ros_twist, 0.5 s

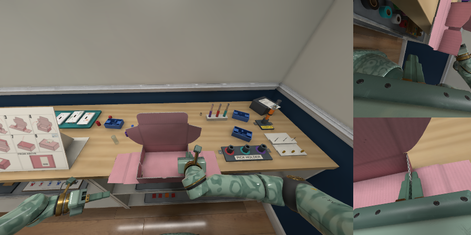R 446 -71 42, 81 -1 -59, 0 -100 1, 2. L 305 295 -21, 29 -83 -48, 1 -50 87, 0. Base. Head -2 43. Camera 151 -3 571, 73 -3 -68, -3 -100 0

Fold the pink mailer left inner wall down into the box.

right_twist: {linear: {x: 0.000, y: 0.000, z: 0.000}, angular: {x: 0.00, y: 0.00, z: 0.00}}
right_gripper: {position: 0.000}
left_twist: {linear: {x: 0.082, y: -0.026, z: 0.056}, angular: {x: 0.00, y: 0.02, z: -0.04}}
left_gripper: {position: 0.000}
cmd_vel: {linear: {x: 0.000, y: 0.000}, angular: {z: 0.000}}
head: {pan: 0.00, tilt: 0.00}
